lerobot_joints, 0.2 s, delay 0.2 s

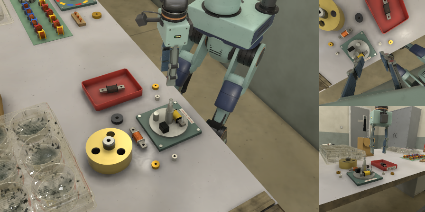R joints 40 32 61 113 -34 56 -103, 458 60 156, 0 0 -100, -64 -77 0, 56. Torso joints 319. Base. Camera 1084 451 755, -59 -39 -71, -59 80 5
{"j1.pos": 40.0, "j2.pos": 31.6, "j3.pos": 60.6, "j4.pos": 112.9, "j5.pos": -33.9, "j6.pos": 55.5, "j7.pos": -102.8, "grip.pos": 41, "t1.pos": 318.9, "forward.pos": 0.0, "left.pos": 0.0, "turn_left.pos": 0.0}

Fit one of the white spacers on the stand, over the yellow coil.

{"j1.pos": 37.8, "j2.pos": 32.5, "j3.pos": 48.2, "j4.pos": 120.7, "j5.pos": -36.7, "j6.pos": 42.7, "j7.pos": -82.0, "grip.pos": 20, "t1.pos": 319.0, "forward.pos": 0.1, "left.pos": -0.1, "turn_left.pos": 0.0}
